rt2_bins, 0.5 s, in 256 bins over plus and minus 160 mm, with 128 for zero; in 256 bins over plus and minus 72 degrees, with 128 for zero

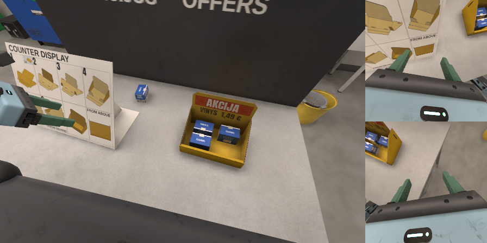R 384 -397 1000, 51 29 -81, 50 -87 1, 80. L 381 391 992, 49 -29 -82, -51 -86 0, 79. Base. Head 12 52. Camera 189 15 1298, 60 13 -79, 21 -98 0

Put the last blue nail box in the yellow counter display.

0 128 128 128 128 128 128 69 128 128 128 128 128 128 72 132 171 131 128 128
